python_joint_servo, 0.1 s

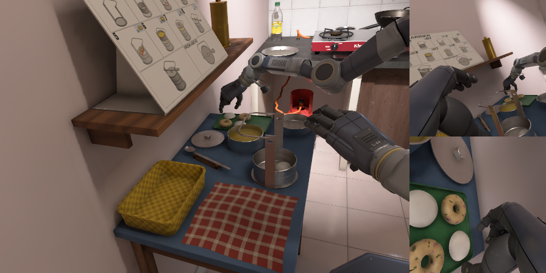R joints 3 58 46 37 -1 -57 -95, 721 -330 52, 31 -29 -91, 70 72 1, 37, tips 15 11 124, 15 82 125, 6 44 74, -10 40 66, -21 39 59. L joints 36 1 30 126 103 -115 -36, 295 212 271, 35 -69 -64, -59 37 -72, 96, tips 15 12 123, 21 -106 124, 4 -106 125, -13 -107 122, -28 -104 102. Torso joints 585. Base. Camera 316 755 590, 39 -78 -50, -92 -39 -10
right.servo_j([0.050, 1.005, 0.796, 0.643, -0.016, -0.991, -1.655])
right.gripper.move(0.037)
right.move_thumb(0.015, 0.011, 0.124)
right.move_index(0.015, 0.082, 0.125)
right.move_middle(0.006, 0.044, 0.074)
right.move_ring(-0.010, 0.040, 0.066)
right.move_little(-0.021, 0.039, 0.059)
left.servo_j([0.636, 0.011, 0.528, 2.191, 1.801, -2.003, -0.624])
left.gripper.move(0.096)
left.move_thumb(0.015, 0.012, 0.123)
left.move_index(0.021, -0.106, 0.124)
left.move_middle(0.004, -0.106, 0.125)
left.move_ring(-0.013, -0.107, 0.122)
left.move_little(-0.028, -0.104, 0.102)
torso.move(0.585)
base.move(0.000, 0.000, 0.000)

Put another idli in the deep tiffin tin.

right.servo_j([0.058, 1.001, 0.801, 0.625, -0.004, -0.977, -1.668])
right.gripper.move(0.041)
right.move_thumb(0.015, 0.008, 0.124)
right.move_index(0.015, 0.085, 0.125)
